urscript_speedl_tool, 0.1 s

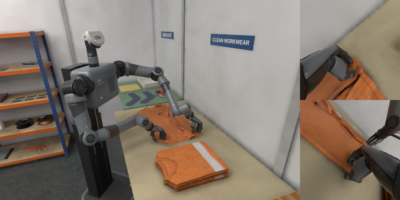R 11 771 1136, 6 100 3, 86 -7 51, 34, tips 17 21 124, 26 72 124, 6 72 125, -15 72 121. L 298 762 1184, -10 99 -3, -95 -11 -30, 22, tips 17 -28 124, 25 -66 125, 6 -66 125, -14 -66 121. Base. Camera 791, -2 38 92, 100 6 0

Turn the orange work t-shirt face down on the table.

speedl(in_tool([0.000, 0.000, 0.006, 0.00, 0.00, 0.00]), a=5) # right
rq_move(164) # right
set_thumb([0.000, 0.000, 0.000]) # right
set_index([0.000, 0.000, 0.000]) # right
set_middle([0.000, 0.000, 0.000]) # right
set_ring([0.000, 0.000, 0.000]) # right
speedl(in_tool([0.000, 0.000, 0.000, 0.00, 0.00, 0.00]), a=5) # left
rq_move(197) # left
set_thumb([0.000, 0.000, 0.000]) # left
set_index([0.000, 0.000, 0.000]) # left
set_middle([0.000, 0.000, 0.000]) # left
set_ring([0.000, 0.000, 0.000]) # left
set_base([0.000, 0.000, 0.00])
